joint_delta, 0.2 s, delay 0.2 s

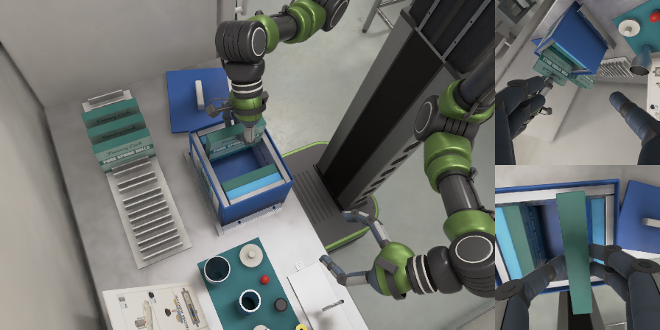R joints -26 5 111 29 -96 122, 451 -5 1065, 6 -11 -99, -1 -99 11, 20, tips 0 -19 144, 12 19 146, -12 19 146. L joints 51 -9 122 45 -93 -157, 391 322 1123, 27 -78 -56, 77 52 -36, 74, tips 0 46 146, 12 -45 147, -12 -45 147. Torso joints 808. Base. Camera 692 403 1823, -26 -37 -89, -90 43 9

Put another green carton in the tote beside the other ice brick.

R448502378407581489485t500511496i500490497m500490496 L500500500500500500501t500500500i500500500m500500500 B500500500
